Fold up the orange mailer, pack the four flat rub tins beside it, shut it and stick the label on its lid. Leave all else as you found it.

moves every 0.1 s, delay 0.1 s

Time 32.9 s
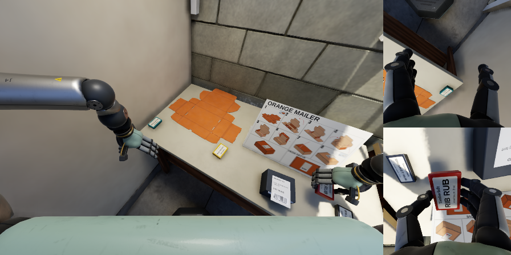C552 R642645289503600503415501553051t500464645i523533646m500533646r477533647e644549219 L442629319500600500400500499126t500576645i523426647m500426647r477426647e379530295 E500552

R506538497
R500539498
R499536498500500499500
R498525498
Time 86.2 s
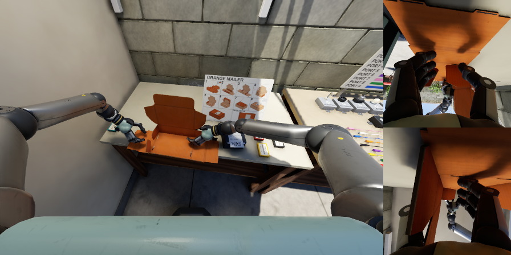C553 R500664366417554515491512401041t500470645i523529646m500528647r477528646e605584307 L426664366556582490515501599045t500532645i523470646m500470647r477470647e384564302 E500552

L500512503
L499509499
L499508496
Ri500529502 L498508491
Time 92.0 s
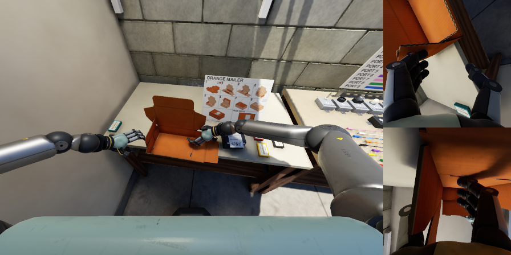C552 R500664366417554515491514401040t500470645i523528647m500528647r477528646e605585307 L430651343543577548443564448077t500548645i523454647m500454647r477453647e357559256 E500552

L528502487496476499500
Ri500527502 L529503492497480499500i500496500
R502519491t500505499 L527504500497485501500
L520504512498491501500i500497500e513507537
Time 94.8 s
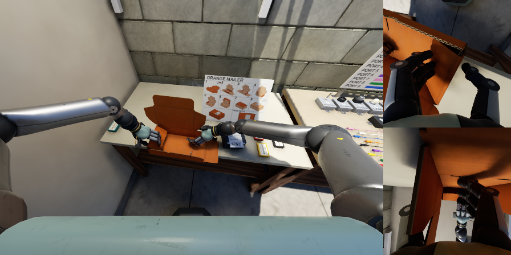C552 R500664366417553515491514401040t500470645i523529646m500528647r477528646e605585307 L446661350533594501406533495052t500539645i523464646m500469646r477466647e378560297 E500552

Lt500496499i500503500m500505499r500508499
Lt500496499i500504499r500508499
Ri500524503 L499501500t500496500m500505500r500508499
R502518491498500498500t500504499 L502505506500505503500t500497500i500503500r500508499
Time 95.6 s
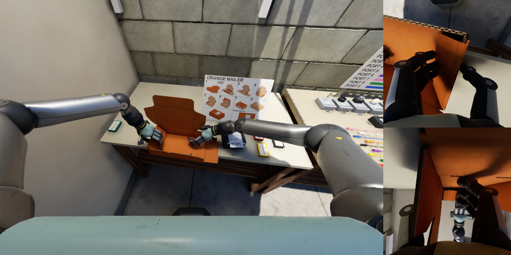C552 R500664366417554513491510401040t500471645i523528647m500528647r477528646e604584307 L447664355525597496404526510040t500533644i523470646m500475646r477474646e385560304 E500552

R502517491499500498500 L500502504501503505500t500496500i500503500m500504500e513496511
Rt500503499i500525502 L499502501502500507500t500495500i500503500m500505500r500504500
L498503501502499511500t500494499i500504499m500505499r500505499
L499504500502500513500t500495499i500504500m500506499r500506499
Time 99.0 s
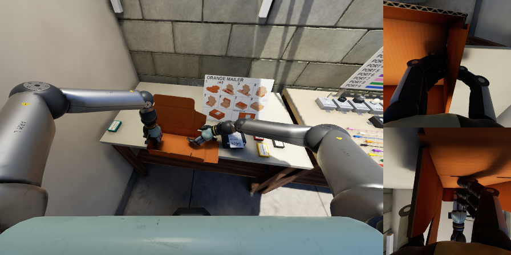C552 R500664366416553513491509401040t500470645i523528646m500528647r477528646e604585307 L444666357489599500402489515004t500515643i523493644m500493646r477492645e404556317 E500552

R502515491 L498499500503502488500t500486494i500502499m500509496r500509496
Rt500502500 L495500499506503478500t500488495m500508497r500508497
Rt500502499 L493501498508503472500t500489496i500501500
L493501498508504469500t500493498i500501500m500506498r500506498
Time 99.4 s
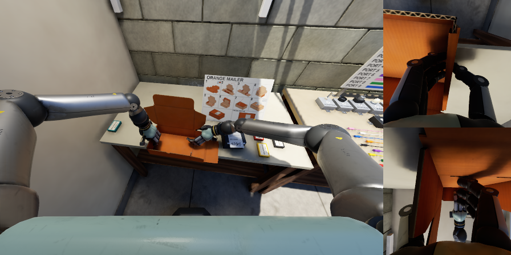C553 R500664366416553513491509401040t500470645i523528647m500528647r477528646e604584307 L444666357512599506402510518004t500514643i523492644m500492646r477492646e392557309 E500552

L493501498508504469500t500493498m500508497r500508497e459515457
L493503499508503472500t500494498i500504498m500509496e471514464
Rt500503500 L495506499505502483500t500495498
L497509499t500496499i500506497r500510495
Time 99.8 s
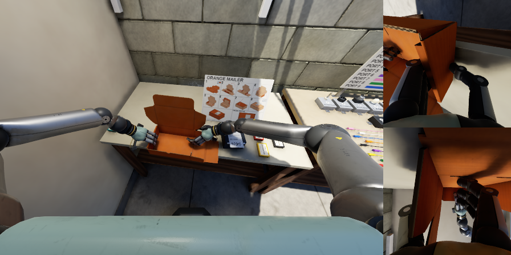C552 R500664366417554513491509401041t500470645i523528647m500528647r477528646e604585307 L443667357551585514416547526004t500512642i523489645m500490648r477490648e374563292 E500552

Ri500524502 L498512499t500498500m500511495r500511495
L498515499
L498518499t500497499i500504499m500509496r500509496
L498520498
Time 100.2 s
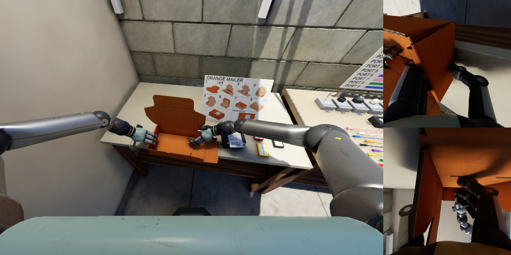C552 R500665367416553513491510401040t500470645i523528647m500528647r477528646e604585308 L443668358554583515417549527003t500510640i523488645m500489647r477489648e373565292 E500552

hold
hold
Lt500499502
Rt500503499
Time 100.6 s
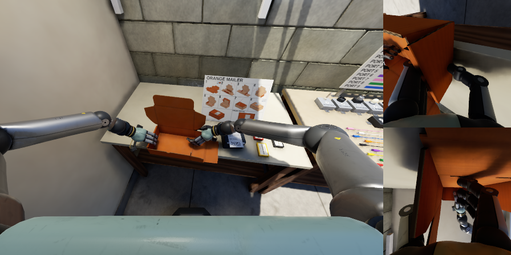C552 R500665367416553513491510401040t500470645i523528647m500528647r477528646e603585308 L443669359553583515417548527003t500509639i523486645m500488647r477488648e373566292 E500552

hold
hold
R502512494 L498507497499500501500
R502510495 L497499496498500502500
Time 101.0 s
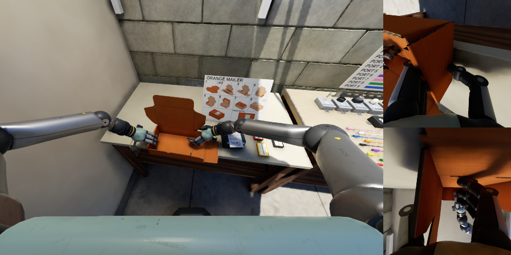C552 R500664367416553513491510401040t500470645i523528647m500528647r477528646e603585308 L443668358553584515416548527003t500509639i523486645m500488647r477488648e373566292 E500552

R499509495 L495498496499499501500
R496510494500499498500t500501500 L492499497
R491510494t500499500i500520501 L486499497500499499500
R487510496500498499500t500498501i500517501 L483499497500498499500t500498500i500504499
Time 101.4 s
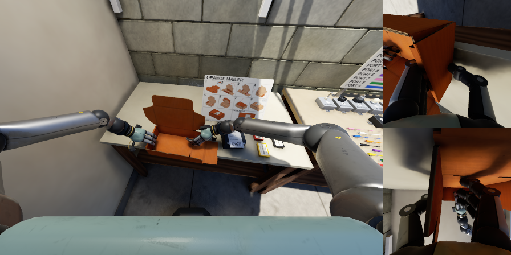C553 R498664366417554512492509401038t500472644i523534648m500528647r477528646e603584307 L441668356551585514415547525003t500510641i523488646m500489648r477488648e372564290 E500552

R485511499i500514501 L482499498
R486511500500499498500i500510501 L482499499500498500500i500503499
R489511499501499498500i500505501 L486500499500498500500r500512495
R494511499501499499500i500502502 L490500499t500497499
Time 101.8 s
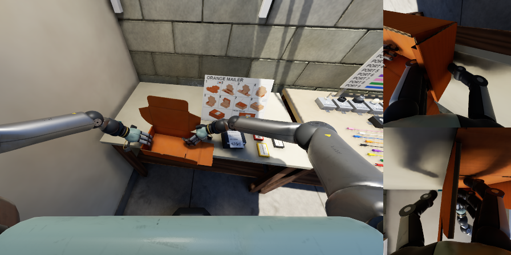C552 R491664367416554509495508400040t500471645i523541648m500528647r477528646e598585310 L434668356551585516415547524003t500510641i523488646m500489648r477487649e370564287 E500552

R498511498i500499502 L494499500i500502499
R500511498i500497502
Ri500495501
Ri500494501
Ri500492500
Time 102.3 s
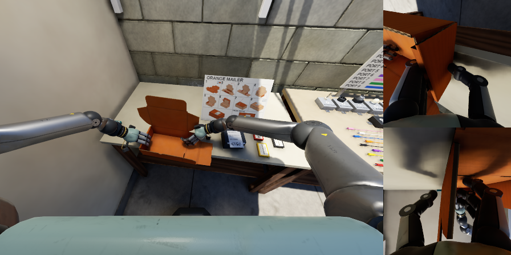C552 R490664367416554507496507400040t500470645i523538648m500528647r477528646e596586312 L433668356551585516415547524003t500510640i523488646m500489648r477487648e370564286 E500552

R501508501i500490500 L498500500500498500500
R501506504502500499500i500489500
R501506508502498499500i500488499 L498500500500497499500
R502506511502497499500i500488499 L499499501500495499500
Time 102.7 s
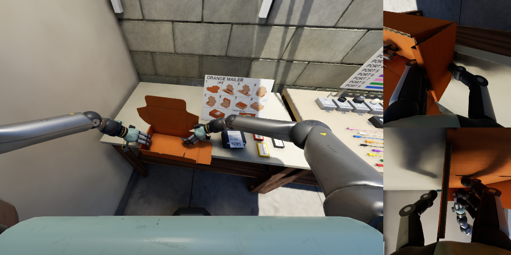C552 R490664367416554506497506400040t500470645i523535648m500528647r477528646e595585312 L433668356550585517414547522003t500510640i523488646m500489648r477488648e370564286 E500552

R502506511502497499500i500488498 L500499501500495500500
R503505509502497499500i500488498 L501499500500497500500
R504505505i500489498 L501500500
Ri500491498
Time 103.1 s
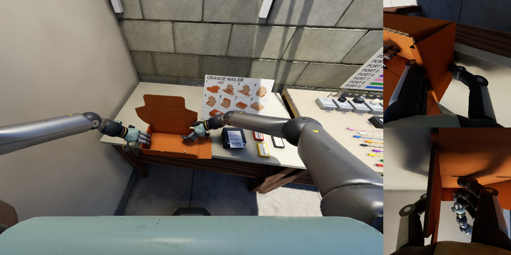C553 R489664371416554502502507400040t500470645i523527647m500528647r477528646e590585314 L433668357550585519413547518003t500510640i523488646m500489648r477488648e369564285 E500552

L501499499500499500500
Ri500495498
hold
Ri500498499 L500499499500500499500
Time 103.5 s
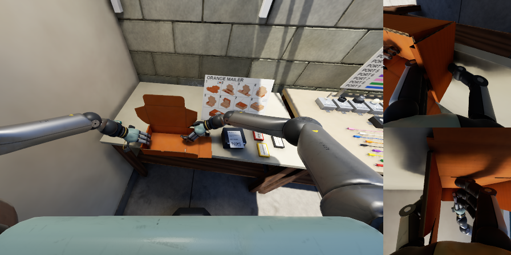C553 R489665371416554502503508400040t500470645i523524646m500528647r477528646e590585314 L433668357549585520413546517003t500510640i523488646m500489648r477488648e369564284 E500552

Ri500499500
R504503499501501499500i500500501 L500499500500501500500i500503499m500509496r500510496
R505503496501503499500i500501501 L501499500500502500500
R505504493500504500500i500502501 L501499500500503499500
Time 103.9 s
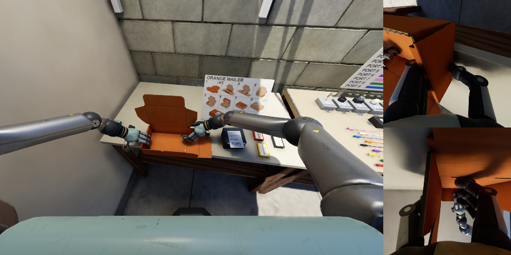C553 R490665371416555503502508400040t500470645i523523646m500528647r477528646e590585314 L433668357549585519413547518003t500510640i523488646m500489648r477489648e370564285 E500552

R505504491500504500500i500504501 L501499499500504499500t500498500i500502499m500508497r500508496
R505503491500504499500i500505501 L501499499500503500500t500499501r500507497
Rt500501499i500507501 Lt500500501i500501500m500507498
Ri500507501 Lm500507497
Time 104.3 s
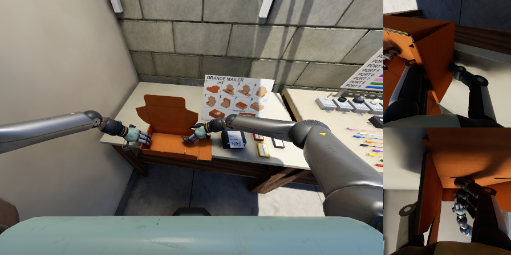C553 R490665368417555508496509400041t500470645i523523646m500528647r477528646e595585311 L433668357550585516414547522004t500510641i523487646m500489648r477489648e370564286 E500552

Ri500508502 Lt500498500i500502500r500508497
Lt500496499i500503499m500508496
Ri500508502 Li500504498m500509496r500509496
Lt500495499
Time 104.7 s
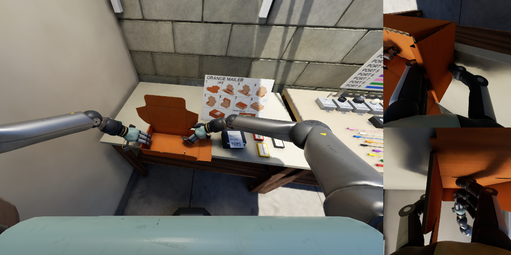C553 R491664368417555508496509400040t500471644i523525646m500528647r477528646e595585311 L433668357550585516414547522004t500510641i523488646m500489648r477488648e370564286 E500552

L500499498i500503499
Ri500508502
hold
hold
R501499499500500500500i500508501 L501499499
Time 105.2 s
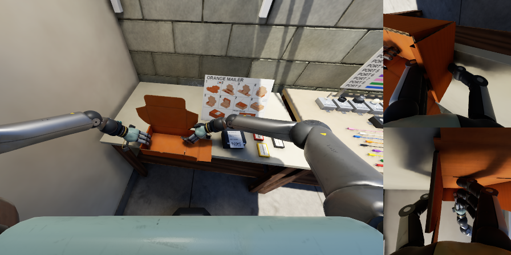C553 R491664368417555508496509400040t500471644i523527646m500528647r477528646e595585311 L433668357550585516414547522003t500510641i523488646m500489648r477488648e370564286 E500552

hold
hold
hold
R501499499i500501501
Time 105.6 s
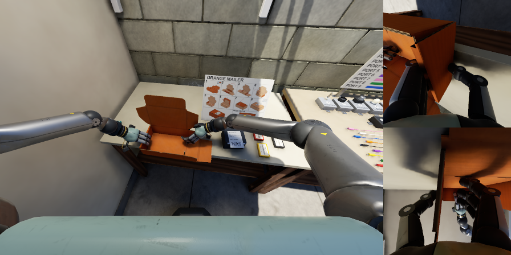C553 R491664368417555508496508400040t500471644i523533647m500528647r477528646e596585311 L433668356550585516414547522003t500510641i523488646m500489648r477488648e370564285 E500552

hold
Ri500499500
Ri500498500
Ri500498499
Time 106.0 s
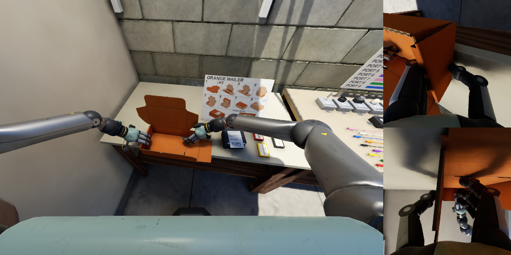C553 R491664368417555508496508400040t500471644i523532648m500528647r477528646e596585311 L433668356550585516414547522003t500510641i523488646m500489648r477488648e370564285 E500552

R501501499t500497500i500500499m500502499r500503500 L500498499500500501500t500498499i500501499m500504498r500505498
R501503498i500500499 L498497499499500504500t500501500i500501500m500501500r500499500
R502504497m500502500 L499495500497499508500i500499500m500499500
L504495500495498512500r500499500
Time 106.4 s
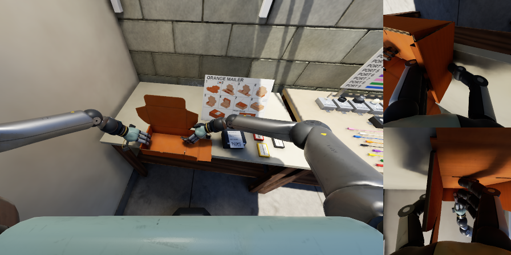C553 R490664368416554508496509400043t500469644i523530646m500530646r477530646e596585311 L432667356546587515412543521005t500510640i523486647m500487649r477487649e371563286 E500552

R503503499i500501501 L508497500495498516500t500502500i500500499m500500499
L511499501494498518500i500499499m500499499r500499499
L513500501494498519500t500505500i500495500m500495499r500495499
R502502499i500502501 L514501501494499519500t500512502i500491501m500490499r500490499
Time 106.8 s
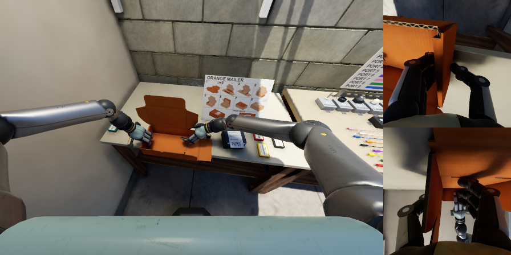C553 R491664368417555508496508400045t500468644i523529646m500531647r477530646e596586311 L434667357523597509404522515010t500515642i523486646m500487648r477486648e377560296 E500552

L513501501494499517500t500518503i500488501m500486499r500487499
L512502500495499515500t500522502i500487500m500486499r500487499
R507497498500501499500 L509503499497499511500t500524501i500487500m500487500r500488499
R520490497499503497500i500503501 L507503499498499507500t500519500i500488500m500488500r500488500
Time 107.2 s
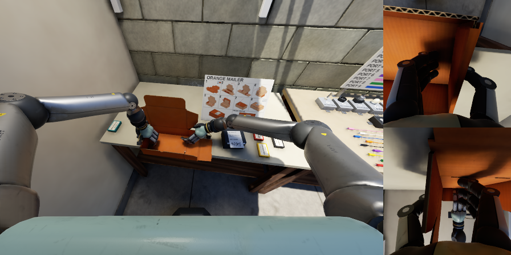C553 R491664368417555508496508400045t500468644i523529646m500531647r477530646e595585311 L438668357500600502401499513043t500534644i523473646m500473647r477473647e391559309 E500552

R526486495497507495500i500502501 L505504498t500508500i500491500m500491500r500491500
R524489493495513491500i500499500 L502505498500500502500t500499500
R520495492493516488500 L500506498t500495501e507502504
R517498492492517488500 L500507498t500495500
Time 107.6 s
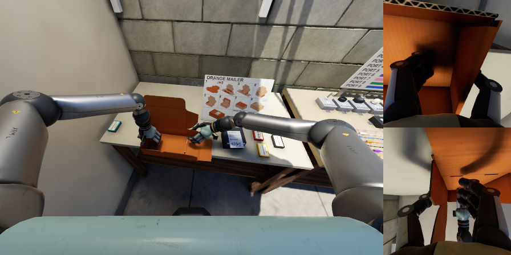C553 R501660366425564516482503402045t500468644i523531647m500531647r477530646e605580308 L439669357494600501401494512063t500545644i523463646m500464646r477464646e397560312 E500552

R510499488493515488500 L499508498t500496500m500497500r500497500
R499500477495509489500 L499508498i500497501m500496501
R487501471497507493500 Lr500495501
R478499473499508497500 Lm500495501
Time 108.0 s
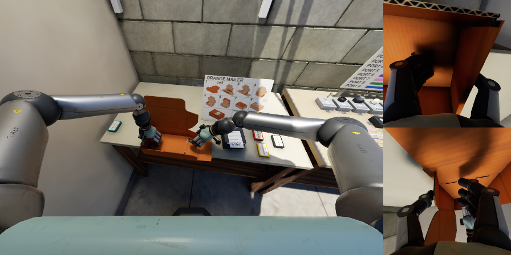C552 R504661359440577523464499407046t500467645i523530647m500531647r477530646e608577307 L439670358496600501401496513058t500541645i523464646m500465646r477465646e397559313 E500552

R473499480501510501500t500502501e489509504 Li500496501r500495501
R468499488502510504500 Lm500494501r500494501
R466500498503510505500
R467501507504510506500t500503500 Li500496502m500494502r500494502
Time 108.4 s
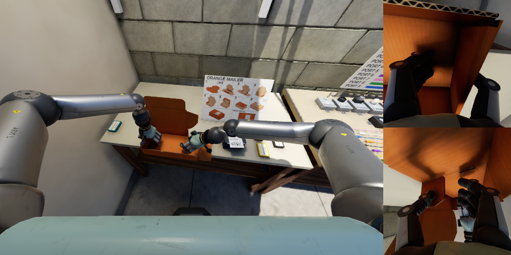C552 R492661352442575532450499413046t500467646i523530647m500531647r477530646e604581309 L439670358496600501401496513059t500540645i523463646m500464646r477464646e397559313 E500552

R471502515504510505500t500503500 Li500496502m500493502r500493502
R476502522503509504500t500503499 Li500496502
R487492514502507503500 Li500496501
R504473494501503501500 Li500496501m500493501r500493501
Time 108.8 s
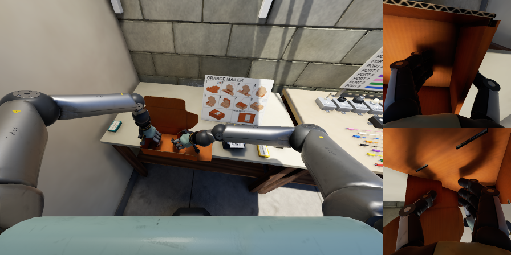C552 R480661359443569544438499421043t500470645i523530647m500531647r477530646e594589311 L439670358496600501401496512060t500540645i523462647m500463647r477463647e397559313 E500552

R516467475500496498500e523479498
R522476462498488496500t500499500e526476496
R524486455496483494500t500498500e526477494
R524492453495482493500e522479494 Lm500493501r500493501
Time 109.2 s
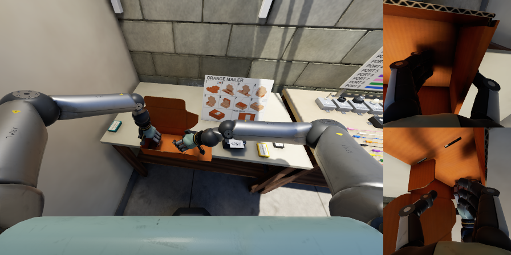C552 R487650347442572538446500416042t500470645i523530647m500531647r477530646e602582310 L439670358496600501401496512060t500540645i523462647m500463647r477463647e397559313 E500552

R523495452495481493500
R522498450495480493500i500502500
R519501452496481493500
R517506451497481494500
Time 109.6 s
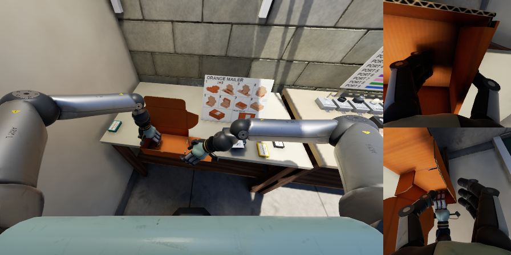C552 R497648326442580517472499404044t500469645i523529647m500531647r477530646e611574307 L439669358496600501401496513060t500540645i523462647m500462647r477462647e397559313 E500552

R511506462498486496500 Lr500493501
R505503481499493498500
Lm500492501
hold
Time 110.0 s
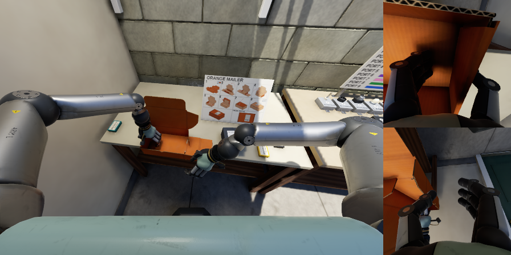C552 R500650313444583506488499401044t500469645i523530647m500531647r477530646e614573305 L439669358496600501401496512060t500540645i523462647m500462647r477462647e397559313 E500552

hold
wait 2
R500500501
Lm500492500
Lr500492500
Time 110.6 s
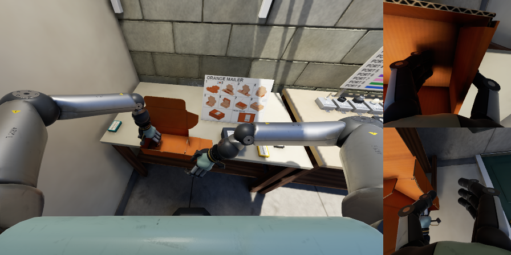C552 R500650314444583506488498401044t500469645i523530647m500531647r477530646e614573305 L439669358496600501401496513060t500540645i523462647m500462647r477462647e397559313 E500552

hold
hold
R500513503 L501510498
R500527505501500501500e498513497 L501511498m500496501r500495501
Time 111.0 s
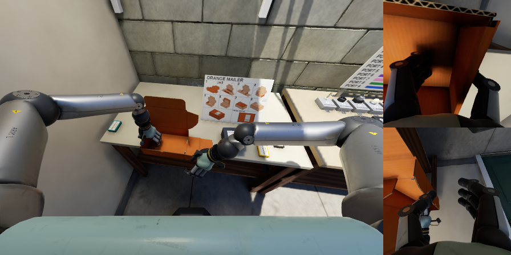C552 R500651314444583506488499401044t500469645i523530647m500531647r477530646e614573305 L439670358496600501401496513063t500540645i523462646m500459646r477460646e397559313 E500552

R500531506 L501512498i500496501
R501529509501501501500 L501511498500500502500m500497501
R502519518 Lr500495501
R502508528 Li500495501m500497501
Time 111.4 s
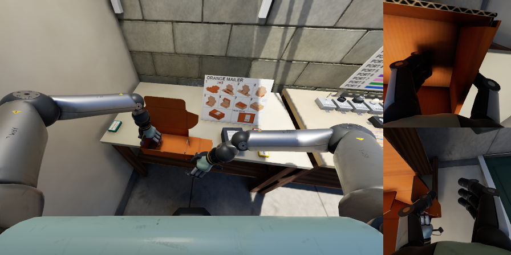C552 R501664318443582507487499401044t500469645i523530647m500531647r477530646e612580304 L439670359497600501401497513062t500540645i523463646m500460646r477461646e397560313 E500552

R497501533t500499500
R491500531 Lm500498501r500496501
R482499525 L500511498
R475499518 Li500494501m500498502r500496502
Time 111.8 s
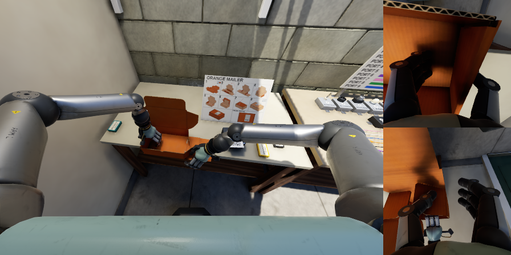C552 R498665331443582507487499401043t500469644i523530647m500531647r477530646e608580307 L439670358497600501401497513062t500540645i523463646m500460646r477461646e396560313 E500552

R470499509t500498501e473501516 Lm500499502
R469500500
R471500490t500498501 Li500494501
R477500485
